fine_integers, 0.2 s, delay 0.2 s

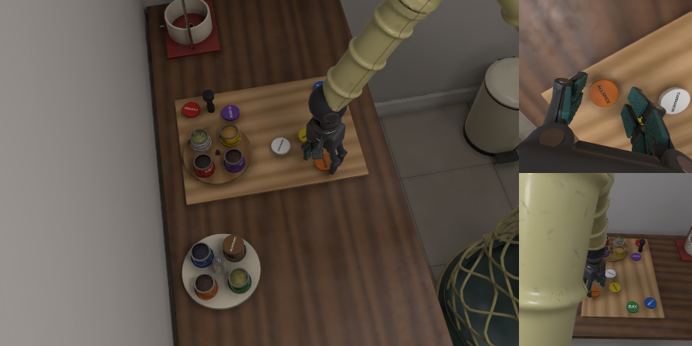R 563 -456 56, 0 0 -100, 51 -86 0, 64. Base. Camera 974 215 1341, -16 -47 -87, -91 41 -5
56348,-45551,5554,30284,8297,-19,6433,0,0,0

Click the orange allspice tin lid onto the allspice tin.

55934,-45749,5291,30266,8294,-130,6434,17,3,-1
